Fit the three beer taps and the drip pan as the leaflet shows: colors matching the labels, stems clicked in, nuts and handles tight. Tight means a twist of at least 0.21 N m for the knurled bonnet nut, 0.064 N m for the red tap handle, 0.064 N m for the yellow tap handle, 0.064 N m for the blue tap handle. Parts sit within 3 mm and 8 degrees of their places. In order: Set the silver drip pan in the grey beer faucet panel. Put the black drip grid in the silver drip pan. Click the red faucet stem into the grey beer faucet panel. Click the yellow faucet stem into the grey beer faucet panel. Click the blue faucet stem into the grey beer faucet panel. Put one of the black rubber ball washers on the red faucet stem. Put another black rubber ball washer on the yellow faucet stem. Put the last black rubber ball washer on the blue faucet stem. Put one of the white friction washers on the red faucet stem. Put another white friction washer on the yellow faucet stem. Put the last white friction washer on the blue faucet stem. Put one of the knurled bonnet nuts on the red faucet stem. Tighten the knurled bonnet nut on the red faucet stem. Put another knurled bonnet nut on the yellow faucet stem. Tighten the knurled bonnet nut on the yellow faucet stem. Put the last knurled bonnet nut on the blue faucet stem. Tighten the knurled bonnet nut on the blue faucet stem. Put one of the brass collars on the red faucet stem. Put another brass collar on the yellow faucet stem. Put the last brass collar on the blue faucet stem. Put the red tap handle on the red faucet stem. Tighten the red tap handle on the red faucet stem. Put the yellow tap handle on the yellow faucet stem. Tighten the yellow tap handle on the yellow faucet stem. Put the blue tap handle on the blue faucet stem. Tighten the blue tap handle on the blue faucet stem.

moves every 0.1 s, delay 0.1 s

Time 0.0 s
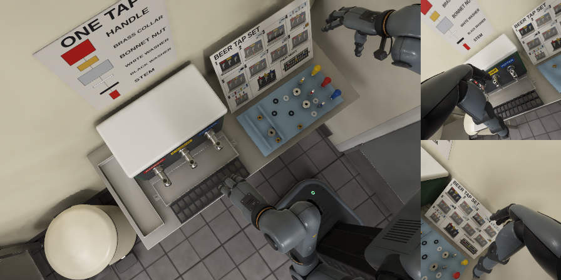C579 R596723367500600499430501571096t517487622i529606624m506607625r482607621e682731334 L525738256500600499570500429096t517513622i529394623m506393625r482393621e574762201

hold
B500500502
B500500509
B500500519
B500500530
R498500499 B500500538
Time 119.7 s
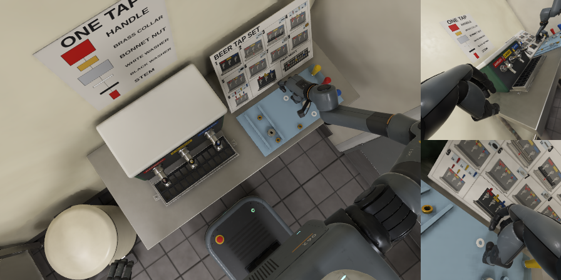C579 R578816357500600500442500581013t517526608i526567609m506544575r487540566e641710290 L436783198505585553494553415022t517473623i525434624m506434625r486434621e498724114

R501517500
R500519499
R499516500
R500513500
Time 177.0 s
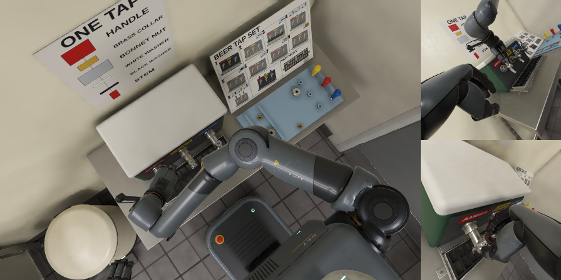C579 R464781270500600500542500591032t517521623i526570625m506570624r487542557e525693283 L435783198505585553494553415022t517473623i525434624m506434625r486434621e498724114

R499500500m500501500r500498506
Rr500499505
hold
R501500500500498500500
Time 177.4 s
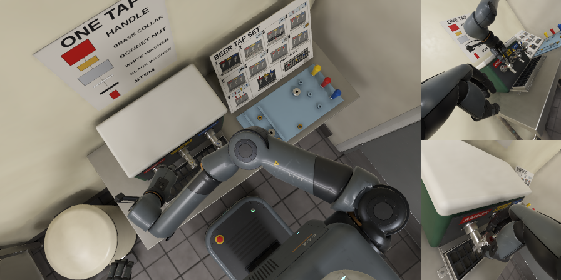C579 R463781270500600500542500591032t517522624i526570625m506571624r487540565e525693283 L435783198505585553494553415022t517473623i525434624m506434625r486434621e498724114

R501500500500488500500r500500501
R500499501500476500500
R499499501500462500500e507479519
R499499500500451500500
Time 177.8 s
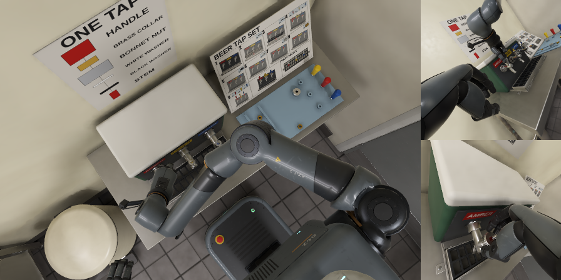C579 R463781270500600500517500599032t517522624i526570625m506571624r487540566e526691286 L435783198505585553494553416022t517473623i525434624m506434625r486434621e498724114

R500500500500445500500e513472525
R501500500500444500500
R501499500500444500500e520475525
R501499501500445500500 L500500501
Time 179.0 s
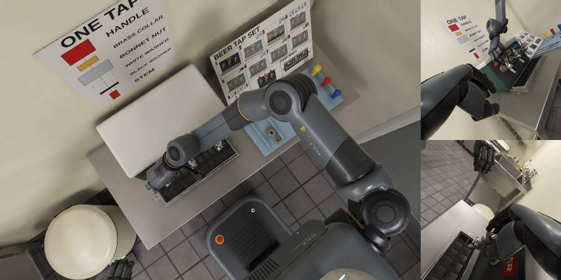C579 R464781269500600500427500432032t517522624i526571625m506571624r487540566e544675307 L436783198504585553494553415022t517473623i525434624m506434625r486434621e498724114

R500501501500445499500t500506500i499495500m500495500
R499499500499447499500t500506500i499495500
R499499500499456499500t500500499m500495500
R499499499500470500500t500505498i500497499m500499499
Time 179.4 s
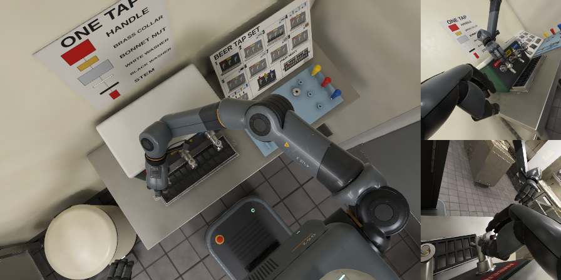C579 R464781270500600500498500400026t517525624i525568625m506568625r487540566e535685298 L436783198504585553494553415022t517473623i525434624m506434625r486434621e498724114

R499499499500495500500t500513497i500494498m500496498r500501498
R499499500500518500500t501521494i499491497m500494497r500500497
R500499500500538500500t501522494i499491497m500493497
R499499499500550501500i499490497r500500497
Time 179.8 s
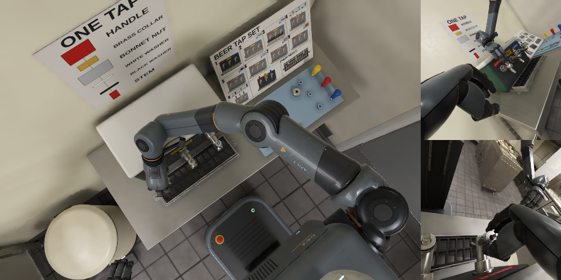C579 R464782270500600500495500400023t516527623i525566624m506566624r487540564e533688296 L436783198505585553494553415022t517473623i525434624m506434625r486434621e498724114

R499499499500555501500t503519495r500500497
R498498499499555501500r500500497
R498498500499555501500r500500497
R497498500500556501500
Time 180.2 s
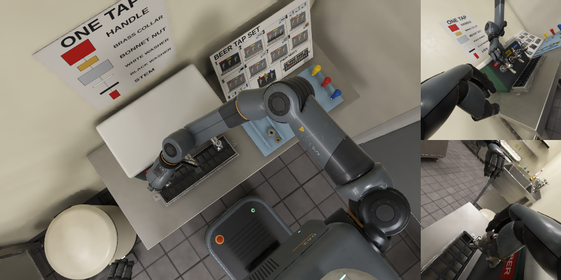C579 R464782269500600500424500436023t516527623i525566624m506566624r487540561e544679307 L436783199505585553494553415022t517473623i525434624m506434625r486434621e498724114

R497498500500556501500t504520494m500493498r500501497
R497498500500555501500
R497498500500555500500
R497498501501555500500r500501499
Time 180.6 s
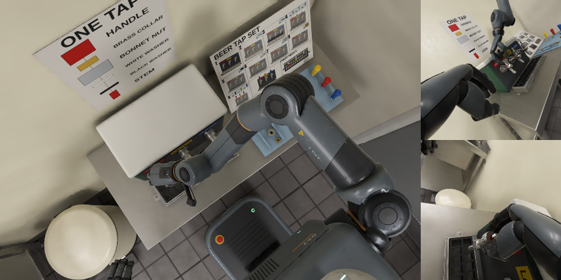C579 R464782269500600498401500514022t516527623i525566624m506566624r487541557e541671305 L436783198504585553494553415022t517473623i525434624m506434625r486434621e498724114

R497498501501555500500e475507475
R498498501501556500500
R498498501501555500500e488537486
R499499502501556500500 L500500501
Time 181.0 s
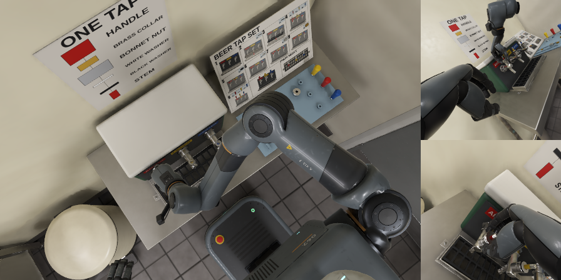C579 R464782269500600499444501583022t516527623i525566624m506566624r487542557e532674296 L436783198504585553494553415022t517473623i525434624m506434625r486434621e498724114

R499499503501556500500
R500499502501554499500t503515496i499493498m500495498r500501500 L501500501
R500499502501544499500t501505499i500498500m500499500e489521476
R500499502500530500500t499500500i500501500m500501500r500499500
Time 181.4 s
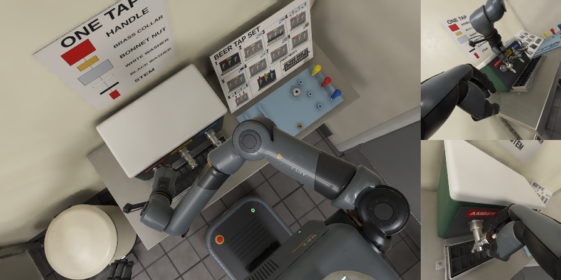C579 R464782269500600499521501598023t517526624i525566624m506565624r486542557e528690288 L435783198504585553494553415022t517473623i525434624m506434625r486434621e498724114

R501499502500506500500t500499500i500501500m500502500r500499500
R500499501500482500500t500499500i500502500m500502500
R499499501501462500500t500499500i500503500m500503500e507480518
R499500500500449500500t500499499
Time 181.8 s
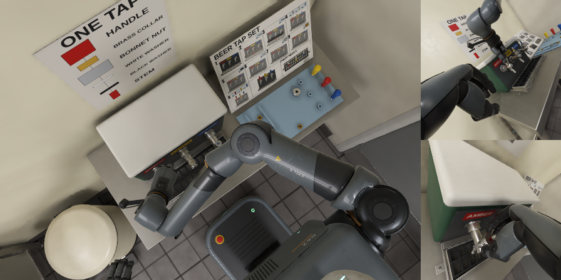C579 R463781270500600500518500598028t516523624i525568625m506568624r487542557e527692286 L436783199505585553494553415022t517473623i525434624m506434625r486434621e498724114

R500500499500444500500m500502500e515471527 L500500499
R500500499500443500500
R500501499500443500500e521475525
R500501499499444500500e521478523
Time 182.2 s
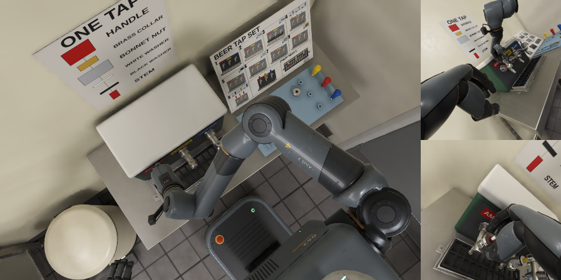C579 R463781270500600501441499581032t516521623i526570625m506570624r487542557e532680296 L436783198505585553494553416022t517473623i525434624m506434625r486434621e498724114

R500500500499443500500
R500500500500443500500t499501500e522487520
R501501500500443500500 Le501501501
R501501500500443499500t499502500
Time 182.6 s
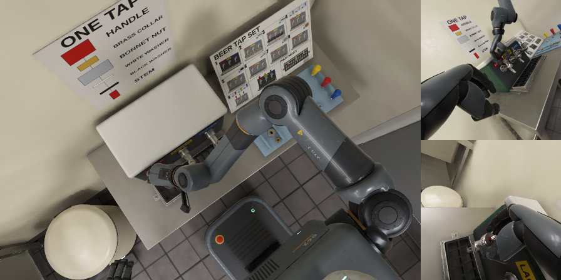C579 R463781269499600501401499510033t516521623i526570625m506570624r487542557e541673305 L436783198505585553494553416022t517473623i525434624m506434625r486434621e498724114

R502501500500443499500 L500500500
R501500500499443500500t500501500
R501501500499443499500
R501501500500444499500t501500500i500498500m500498500r500499510
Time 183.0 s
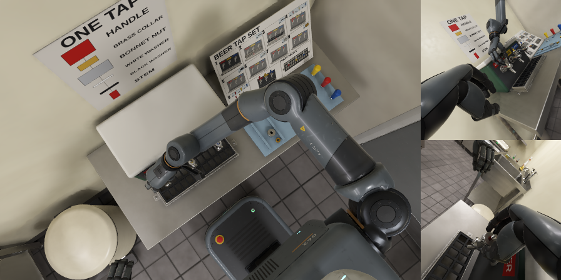C579 R463782269500600500426500432031t516522623i526570625m506570624r487542557e544676307 L436783198504585553494553415022t517473623i525434624m506434625r486434621e499724114

R501500500500444499500i500495500m500496500
R501500499500445499500m500496500r500499508
R501500499500455499500i500501500m500496500
R502500500500469499500i500501499m500496500
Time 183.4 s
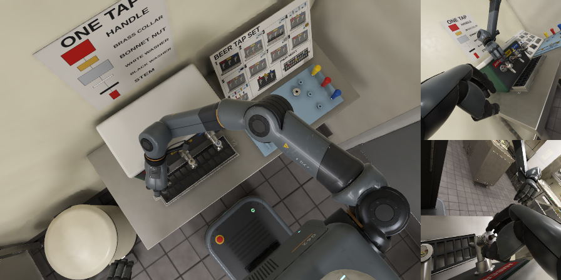C579 R463781269499600500498500400028t516522623i525567625m506566624r487540566e534685298 L435783198504585553494553415022t517473623i525434624m506434625r486434621e499724114

R502500501500494499500t500501500i500498500m500501500
R502500501500518500500t501506499i500495499m500499499r500500499 L501499502
R501500502500537500500t501513498i499492499m500496498r500500497
R500500501500550500500t502519495i499490497m500492497
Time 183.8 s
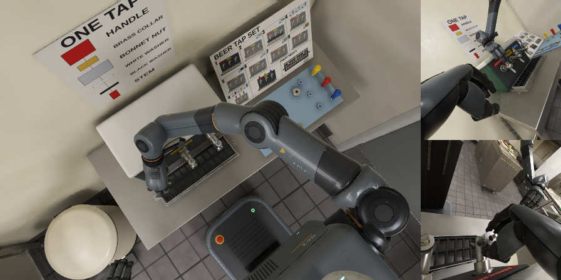C579 R464782269500600500495500400025t517524623i525566624m506565624r487540566e532687295 L435783198505585553494553416022t517473623i525434624m506434625r486434621e499724114

R500499501499555501500i499490497m500492497r500500497
R499499500499556501500t502517496i499488497m500491497r500500497 L500500499
R499499500500556501500r500500497
R499499500500556501500r500500497
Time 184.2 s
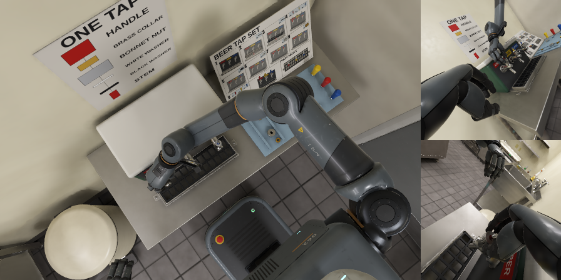C579 R464782269501600500424500436022t516526623i525566624m506564624r487540562e544679307 L436783199505585553494553415022t517473623i525434624m506434625r486434621e498724114

R498499500500556501500r500500497
R498499500500555500500
R499499500500555500500t503519495i499491497r500501498
R499499500500556501500e478501480
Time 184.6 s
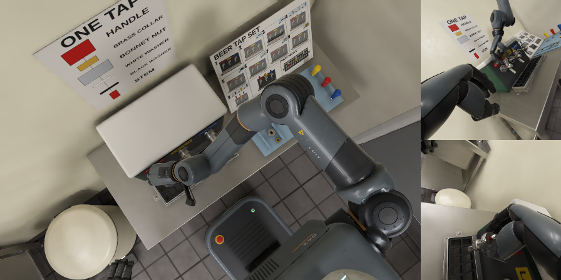C579 R463782270500600499401501514022t516525623i525564625m506563624r487540559e542671305 L436783198505585553494553415022t517473623i525434624m506434625r486434621e498724114

R499499500501555500500
R499499500501555500500r500501499e478516476
R499499500501556500500
R499499500501556500500 L500500500
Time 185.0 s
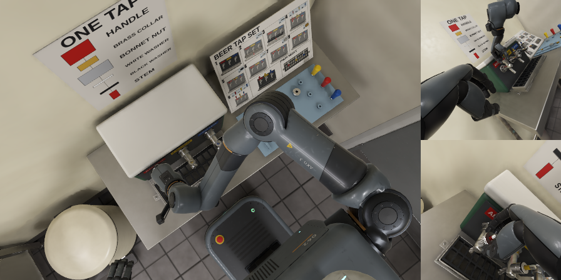C579 R464782270500600499444501583022t516525623i525565624m506563624r487542557e533675297 L436783198505585553494553415022t517473623i525434624m506434625r486434621e498724114

R499499500500556500500
R499499500500553500500t502514496i499493498m500495498r500501499
R500499500500544499500t501505499i500498499m500498499r500501500
R500499500500532499500t500499500i500501500m500501500r500499500
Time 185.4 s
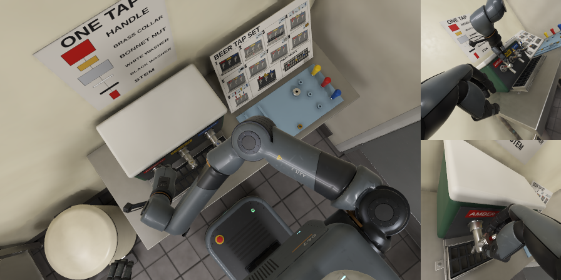C579 R464782270500600500521501598023t516525623i525565624m506563624r486542557e527688287 L435783198504585553494553415022t517473623i525434624m506434625r486434621e499724114

R500500500500517500500t500499500i500501500m500501500r500499501e495506489
Rt500498500i500502500m500502500
Rt501498500i500502500m500502500
R500500500500500500500t501497500i500503500m500503500
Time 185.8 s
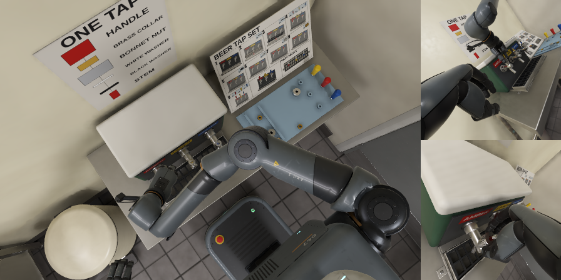C579 R464782270500600500541500591028t515522623i525567625m506566624r487542557e525692283 L436783198505585553494553415022t517473623i525434624m506434625r486434621e499724114

R499500500500498500500
R499500500500488500500t501500500i500503500m500503500r500499503
R500499500500476500500t500502500m500503500r500499505
R500499500500462500500t500502500r500499506
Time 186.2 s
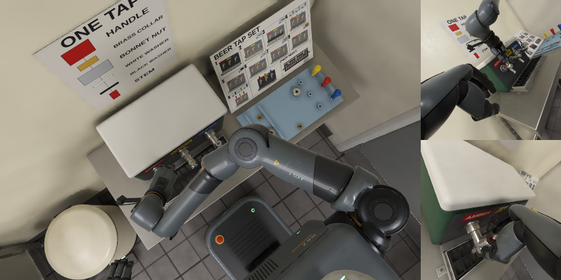C579 R463782270500600500530500595033t517521623i526570625m506569624r487541559e525691283 L435783198505585553494553415022t517473623i525434624m506434625r486434621e499724114

R500500500500451500500r500500506e510474523
R500500500500445501500r500500504
R500500500500444500500e517472525
R500500499500445500500
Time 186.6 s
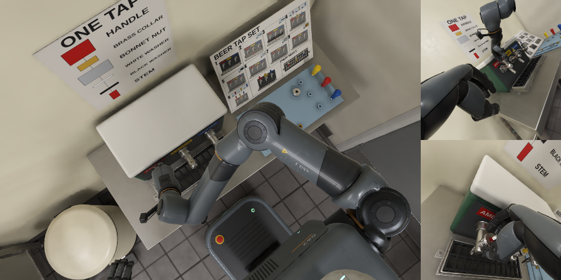C579 R463782270500600500458500591033t516522623i526571625m506571624r487540566e530682293 L436783198505585553494553416022t517473623i525434624m506434625r486434621e499725114

R500500500500445500500e520479522
R500500500499444500500
R500500500499444500500e523491521
R500500501499444500500t500501500
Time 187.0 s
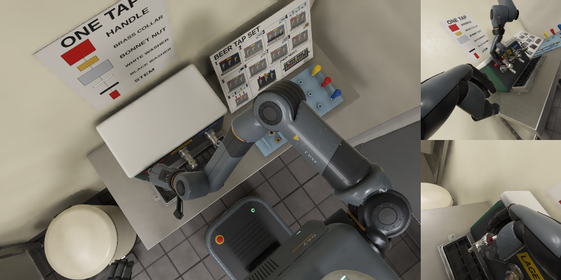C579 R463782269500600500404500529033t517522623i526571625m506571624r487540566e538673302 L436783198505585553494553416022t517473623i525434624m506434625r486434621e499724114

R501500501499444500500
R501500502500445500500
R501500502500445500500
R500500501499445499500
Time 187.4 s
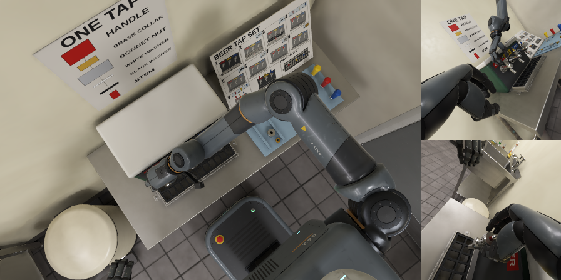C579 R463782269500600501414500449032t517522624i526571625m506571624r487540566e545674307 L436783198504585553494553415022t517473623i525434624m506434625r486434621e499724114

R500501501499444499500t500503500i500498500m500498500r500500501
R499500500499444499500t500505500i500495500m500495500
R499499500500447500500e472528470
R499499499500457500500t500504500i500495500m500495500
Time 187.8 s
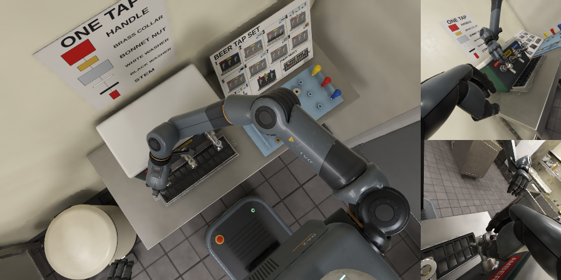C579 R464782270500600500481500402026t517525624i525568625m506568624r487540567e538683301 L436783198504585553494553415022t517473623i525434624m506434625r486434621e499724114

R500500500500471499500t500501500i500499500m500500499
R500499500500494499500t500508498i500497499m500497499r500500498
R499500500500518500500t501516496i499493498m500494498r500500497
R499500500500538500500t502521494i499491497m500492497
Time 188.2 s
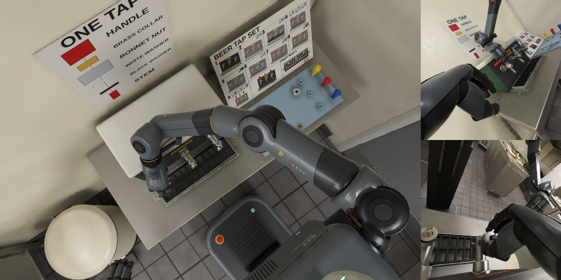C579 R464782269500600500508500400024t517526624i525567625m506566624r487541566e531689293 L435783198505585553494553416022t517473623i525434624m506434625r486434621e499724114

R499499500500550500500t502519494r500500497
R499499499499555501500t502520494i499490497m500492497r500500497
R499499499499556501500r500500497
R498499499499555501500r500500497
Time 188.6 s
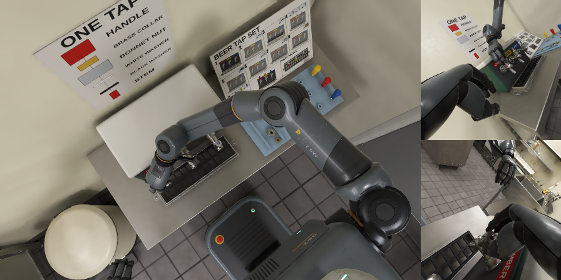C579 R464782270500600500438500421022t516527623i525566624m506565624r487541562e542682305 L436783199505585553494553415022t517473623i525434624m506434625r486434621e498724114

R497498499500555501500
R497498499500555501500r500501497
R497498500500556501500
R497498500500556500500
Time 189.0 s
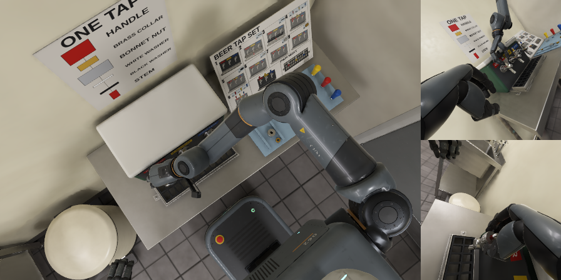C579 R464782269500600499400500493022t515527623i525565624m506565624r487541559e543672306 L436783199505585553494553415022t517473623i525434624m506434625r486434621e498724114

R497499501501555500500t504520494i499491498r500501498
R497499501501555500500e476506475
R498498501501556500500e481519480
R498499501501556500500e488537486
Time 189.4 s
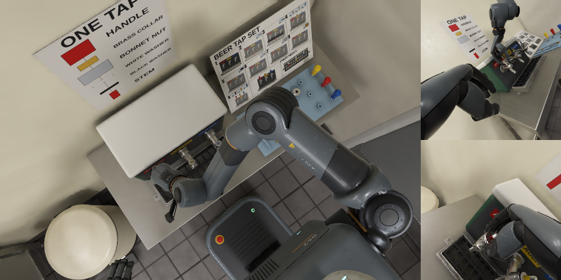C579 R464782269499600498428501569022t516526623i525565625m506565624r486542557e533671297 L436783198504585553494553415022t517473623i525434624m506434625r486434621e499724114

R498499502501555499500
R499499502501555499500
R500499502501554500500t503516496i499494498m500495498e487528474
R500499502500545500500t501505499i500498499m500498499 L500500501
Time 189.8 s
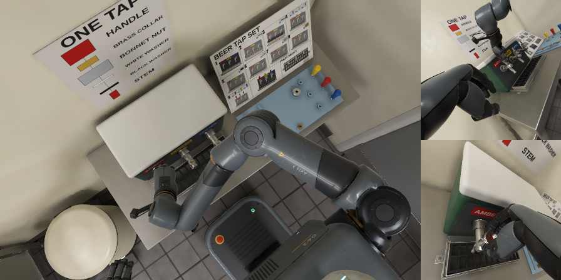C579 R464782270500600500503500600022t516526623i525565625m506565624r486542556e528686290 L435783198504585553494553415022t517473623i525434624m506434625r486434621e499724114

R500499502500532499500t500499500i500501500m500501500
R501499501500517499500t500499500i500501500m500501500
Rt500499500i500502500m500502500
R500500500t500499500i500503500m500503500
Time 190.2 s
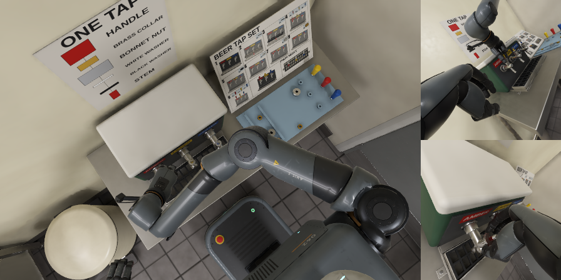C579 R464782270501600500542500591027t515523624i525566625m506566624r486542556e525693283 L435783199505585553494553415022t517473623i525434624m506434625r486434621e498724114

Rt500499499i500503500m500504500
R499500499 L500500499
hold
R500500500500494501500i500502500r500499502
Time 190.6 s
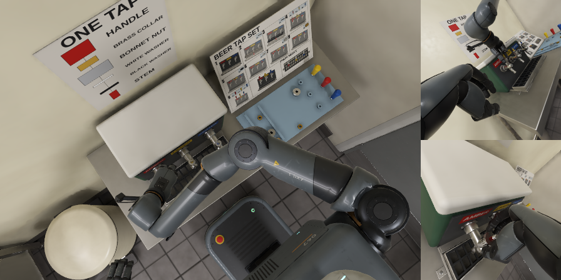C579 R464782270501600500541500591031t515522623i526570625m506570624r486542556e525693283 L435783198505585553494553415022t517473623i525434624m506434625r486434621e498724114

R500500500500483501500t501500500r500499505e501490508
R500500501500469500500i500501500m500501500r500499505
R500499501500455500500t501501501r500499506
R500500500500447500500r500499505e512474525
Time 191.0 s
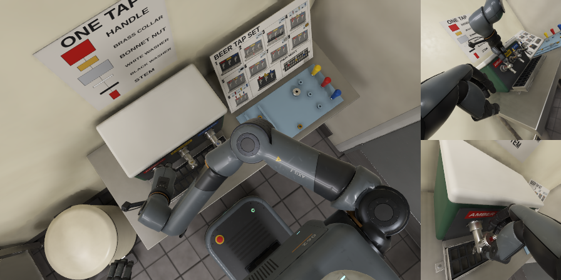C579 R463782270500600500508500600033t516522623i526571625m506570624r487541561e526689286 L435783198505585553494553416022t517473623i525434624m506434625r486434621e498724114

R500500500500445500500
R500500500500445500500e517474524
R500499500500444500500
R500500500500444500500e521480522
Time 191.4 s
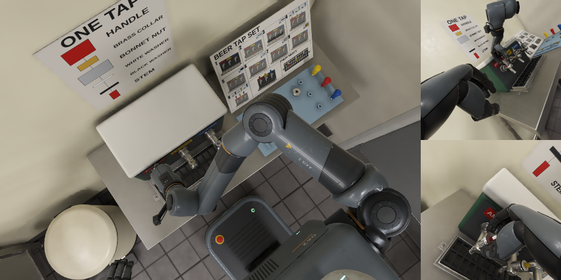C579 R463782270500600501432500574032t517522624i526571625m506570624r487540565e532678297 L436783198505585553494553415022t517473623i525434624m506434625r486434621e499724114

R500501500499444500500m500501501
R500500501499444500500
R500500501499444500500
R500500502500445500500i500495500m500495500r500500501
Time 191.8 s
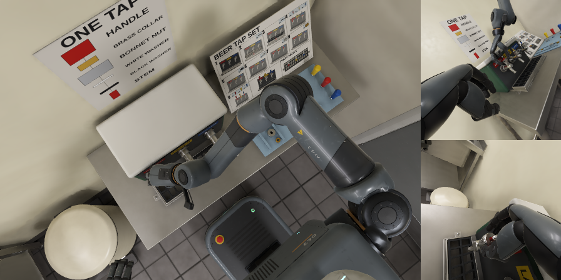C579 R463782269500600501400500498033t517522624i526571625m506571625r487540565e542672305 L435783198505585553494553415022t517473623i525434624m506434625r486434621e498724114

R501500502500445500500m500494500
R500500501499451499500t500501500i500495500m500494500r500500501
R500500501499461499500i500495500m500494500e493516495
R500500501499482500500i500501500m500494500
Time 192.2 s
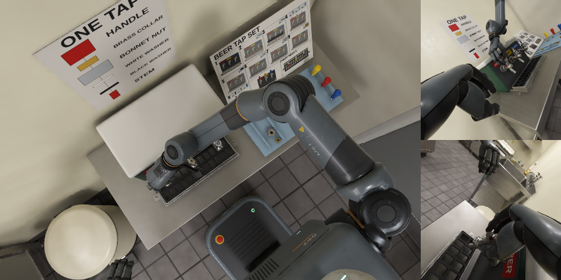C579 R463782269500600501429500430027t517523624i525567625m506565625r487540566e544677307 L435783198504585553494553415022t517473623i525434624m506434625r486434621e498724114

R500500500499507500500t501508498i500497499m500497498
R500500500499529500500t502521494i499491497m500492496r500500498
R500500500500545500500t503533488i499484495m500487493r500500497
R499499499500553500500t504534487i499483494m500485493
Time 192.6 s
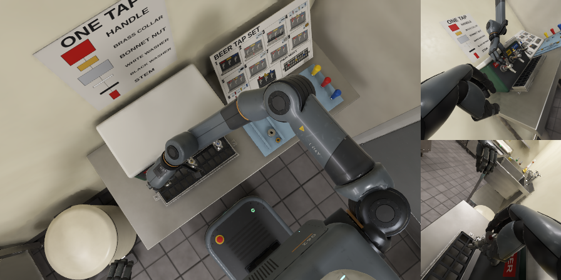C579 R463782270500600500417500444022t516525623i525565624m506563624r487540566e545678308 L436783198505585553494553415022t517473623i525434624m506434625r486434621e498724114

R498498499500556501500i499482494m500484492r500500497
R498498500500557501500t506533487r500500497
R498498500500557500500t507534487i499484495m500484493e479497482
R499498501500556500500r500500497e475503476
